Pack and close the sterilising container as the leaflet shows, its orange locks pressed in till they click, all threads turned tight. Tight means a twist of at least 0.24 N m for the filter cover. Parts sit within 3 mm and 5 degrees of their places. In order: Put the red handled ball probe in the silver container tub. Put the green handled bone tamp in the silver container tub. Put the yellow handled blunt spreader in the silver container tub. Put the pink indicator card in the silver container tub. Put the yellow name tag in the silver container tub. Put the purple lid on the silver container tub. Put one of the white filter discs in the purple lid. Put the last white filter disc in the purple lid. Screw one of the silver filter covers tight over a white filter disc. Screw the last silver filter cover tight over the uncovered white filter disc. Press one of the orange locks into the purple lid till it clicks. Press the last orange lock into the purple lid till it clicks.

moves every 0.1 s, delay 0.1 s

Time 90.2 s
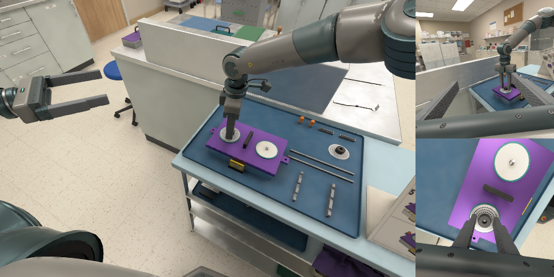C549 R521633369500600500483500402040e575527315 L432576359589507545545496411128e358616258

R501499498500434500500
R501499498500433500500e506514502
R501499499501432500500
R500499499501432500500
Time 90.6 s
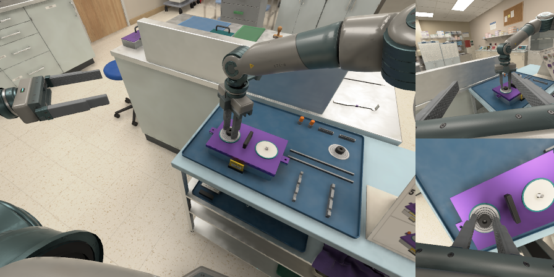C549 R521633369500600500555500416040e579532316 L432576359589507545545496411128e358616258

R501499499500432500500
R500499498500432500500
R501499498500432500500
R501499499500432501500
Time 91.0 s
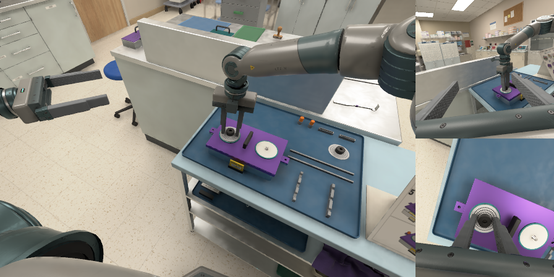C549 R521633369500600500598500482040e581536316 L432576359589507545545496411128e358616258

R501499499500432501500
R501499499500432500500e503510500
R500499498500432500500
R500499498500432500500
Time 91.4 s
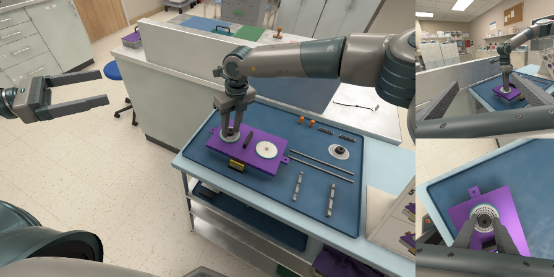C549 R521633369500600500581500558040e584540316 L432576359589507545545496411128e358616258

R500499499500432500500
R501499499500432500500
R501499499500432500500
R501499498500432500500e500508501
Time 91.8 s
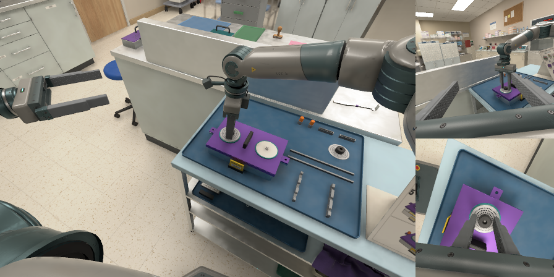C549 R521633369500600500504500600040e585544316 L432576359589507545545496411128e358616258

R501499499500432501500
R501499499500432500500
R501500498500432500500
R500499498500432500500
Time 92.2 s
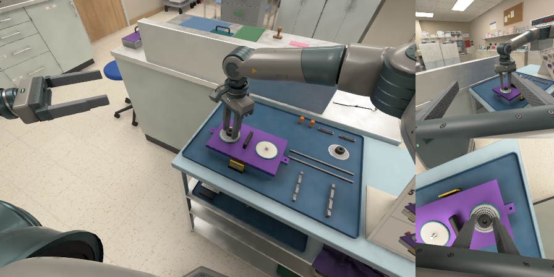C549 R521634369500600500431500572040e586547316 L432576359589507545545496411128e358616258

R500499499500432500500
R500499499500432500500e497504501
R501499499500432500500
R501498498500434500500
